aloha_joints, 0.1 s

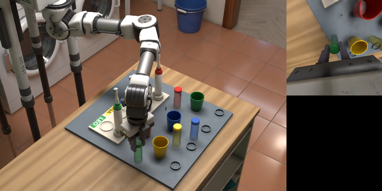R joints -23 97 93 88 83 87 -54, 770 -204 96, 0 0 -100, 19 98 0, 30. Torso joints 668. Base. Camera 1347 -955 1151, -45 61 -66, 81 59 -1
[-0.396, 1.695, 1.621, 1.530, 1.449, 1.525, -0.942, 0.27, 0.668, 0.000, 0.000, 0.000]

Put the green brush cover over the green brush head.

[-0.405, 1.718, 1.599, 1.540, 1.427, 1.546, -0.945, 0.23, 0.668, 0.000, 0.000, 0.000]
